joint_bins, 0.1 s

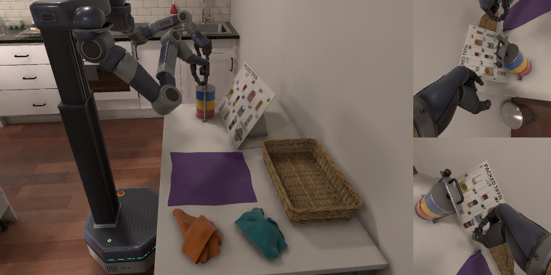R joints 4 50 -65 105 8 -103 36, 461 22 1091, 18 -25 -95, 91 41 6, 6, tips 16 30 124, 16 58 125, 7 45 62, -10 43 56, -22 42 51. L joints 77 64 -72 99 84 -73 -45, 485 312 1104, 20 7 -98, -58 81 -6, 26, tips 15 -18 124, 15 -75 126, 6 -43 74, -10 -40 66, -21 -39 59. Torso joints 710. Base. Camera 381 -1214 1604, 7 83 -55, 100 -8 0

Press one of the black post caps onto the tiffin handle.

122 130 129 123 128 129 130 0 128 128 128 128 128 128 128 128 128 128 128 128 128 128 128 128 128 128 128 128 128 128 69 128 128 128 128 128 128 128 128 128 128 128 128 128 128 128 128 128 128 128
